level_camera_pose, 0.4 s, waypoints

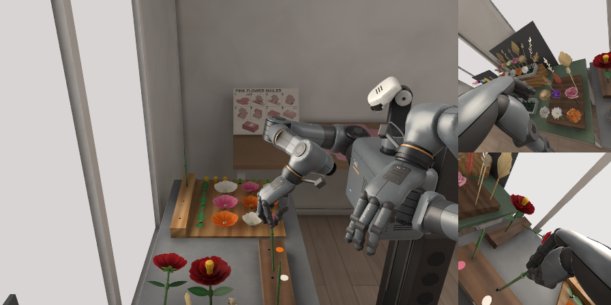R 121 647 915, 0 100 1, -97 0 -26, 0, tips 16 38 123, 24 50 125, 6 52 124, -13 41 61. L 274 438 599, 0 100 0, 80 1 60, 96, tips 17 13 122, 29 -106 123, 6 -107 125, -18 -107 121. Base. Camera 910, 0 42 91, 100 1 0
R530662479500600501403500474000t500500500i500500500m500500500r500500500 L568610400500600500580501560096t500500500i500500500m500500500r500500500 B500500500

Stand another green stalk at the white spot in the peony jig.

R530663479500600500403501474000t501504499i500497499m500499499
